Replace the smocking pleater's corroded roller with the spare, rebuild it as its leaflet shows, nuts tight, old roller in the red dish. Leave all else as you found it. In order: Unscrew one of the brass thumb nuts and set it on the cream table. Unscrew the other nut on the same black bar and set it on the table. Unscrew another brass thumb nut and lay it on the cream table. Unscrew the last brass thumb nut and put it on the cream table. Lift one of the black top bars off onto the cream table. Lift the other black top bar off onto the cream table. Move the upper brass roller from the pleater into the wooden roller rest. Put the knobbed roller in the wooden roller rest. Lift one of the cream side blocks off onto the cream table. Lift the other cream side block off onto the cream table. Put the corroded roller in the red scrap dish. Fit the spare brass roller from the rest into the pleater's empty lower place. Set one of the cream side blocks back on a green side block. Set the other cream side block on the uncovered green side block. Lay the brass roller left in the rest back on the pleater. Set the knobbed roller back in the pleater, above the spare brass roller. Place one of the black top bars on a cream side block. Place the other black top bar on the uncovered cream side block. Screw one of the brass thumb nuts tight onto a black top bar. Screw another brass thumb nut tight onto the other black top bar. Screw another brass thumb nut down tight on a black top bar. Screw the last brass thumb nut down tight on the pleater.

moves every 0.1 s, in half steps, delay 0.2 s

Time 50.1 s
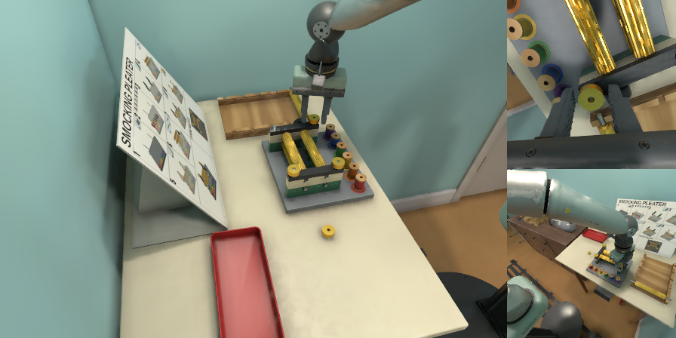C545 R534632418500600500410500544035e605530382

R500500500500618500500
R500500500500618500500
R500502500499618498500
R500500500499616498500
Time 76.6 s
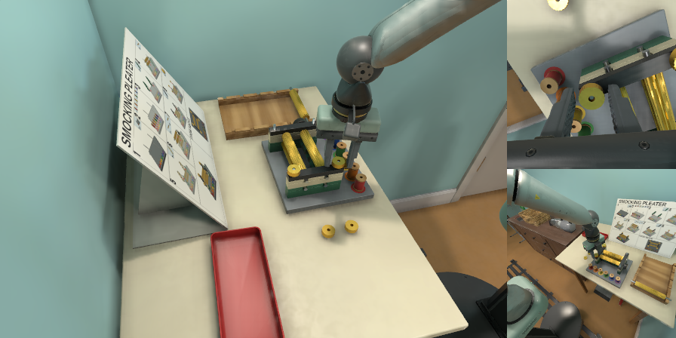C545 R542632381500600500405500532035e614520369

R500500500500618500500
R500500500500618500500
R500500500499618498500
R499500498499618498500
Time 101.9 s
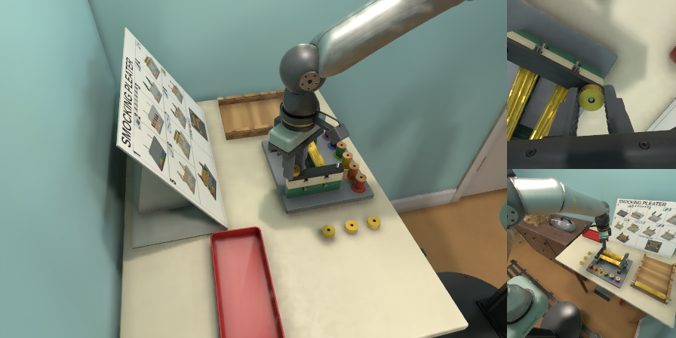C545 R519633376500600500450500413025e600536387

hold
hold
R500498500500500500500
hold
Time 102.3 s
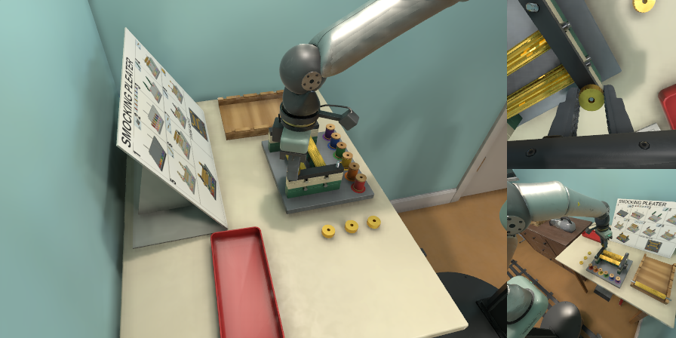C545 R519633376500600500478500402025e600537391

R500498500500508500510
R500500500500550500500
R500502500500594500500
R500502500500614500500
R500500500500618500500
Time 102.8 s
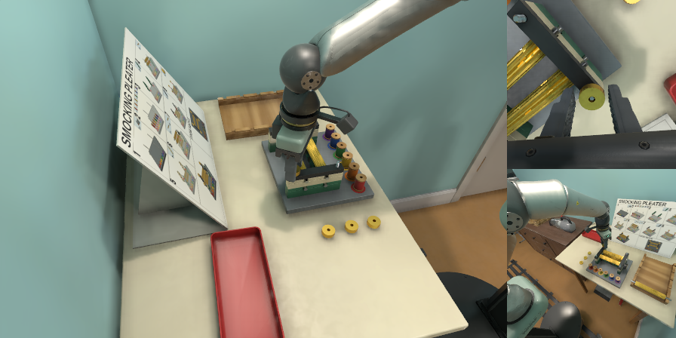C545 R519633376500600500444500417035e600536387

R502500499500618500500
R500500500500618500500
R500500500500618500500
R500500500500618500500
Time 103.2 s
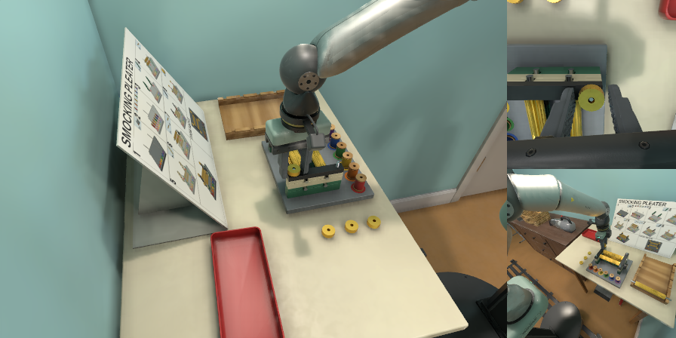C545 R519633376500600500400500492035e599533379

R500498500500618500500
R500500500500616500500
R500502500500616500500
R500500500500618500500
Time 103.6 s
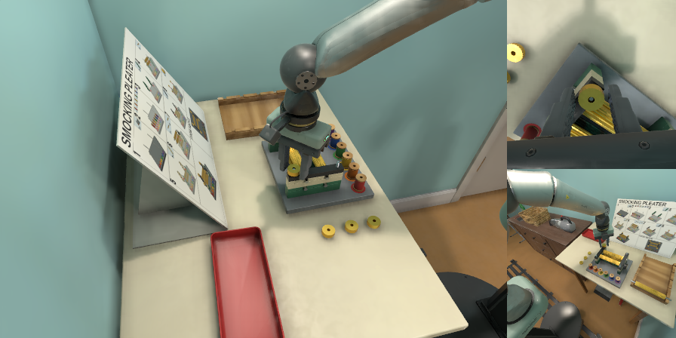C545 R519633376500600500432500573035e598531372

R500498500500618500500
R500500500500618500500
R500500500500618500500
R500500500500618500500
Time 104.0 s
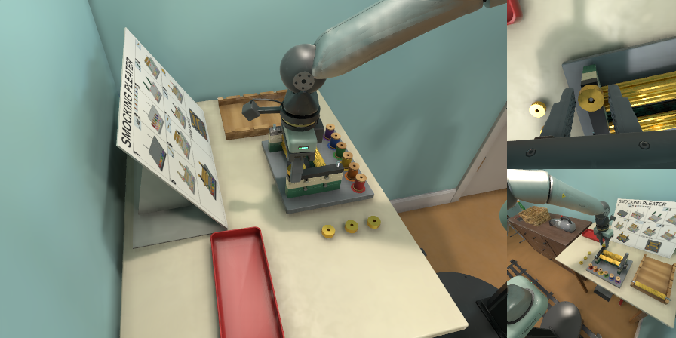C545 R519633376500600500514500599035e597531364

R500500500500618500500
R500500500500616500500
R500500500500618500500
R500500500500618500500e496504477
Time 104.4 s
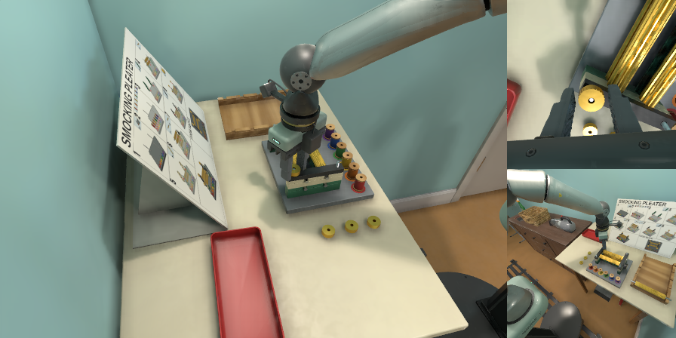C545 R519633376500600500586500551035e596531357

R500500500500618500500
R500500500498618501500
R501502497500616500500
R500500500500600500465
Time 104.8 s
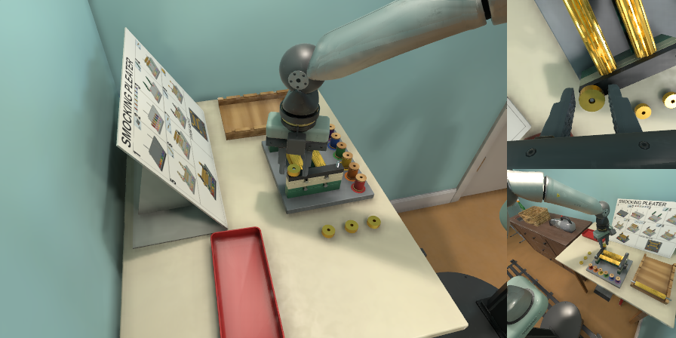C545 R519633376500600500593500464035e595532351

R500500500500518500500
R501500502500430500500
R501500502500390500500
R501500502500382500500
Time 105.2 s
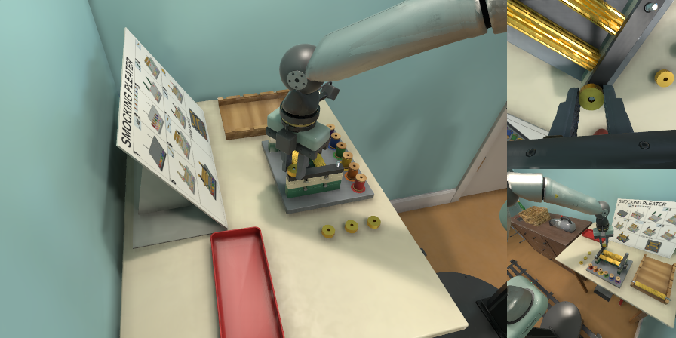C545 R519633375500600500591500459024e595533350

R500500500500380500500
R500500500500382500500
R498500501500382500500
R498500501500382500500
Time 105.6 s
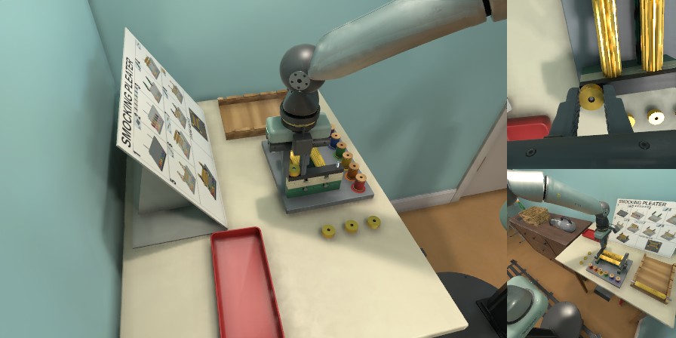C545 R519633375500600500593500536024e596531357

R498500501500382500500
R498500501500382500500
R498500501500382500500
R498500501500382500500
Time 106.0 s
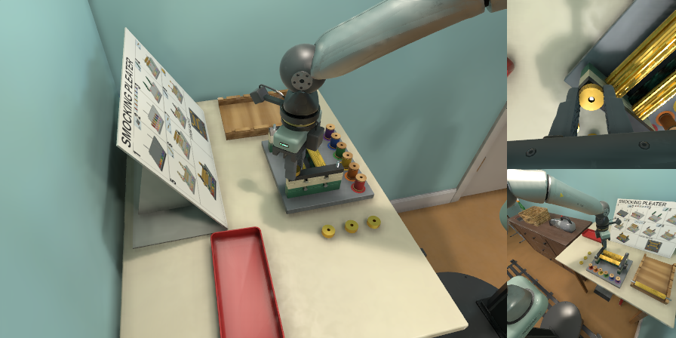C545 R519633376500600500530500595024e597531364

R498500501500382500500
R500500500498382501500
R499500498498382501500
R500500500500382500500
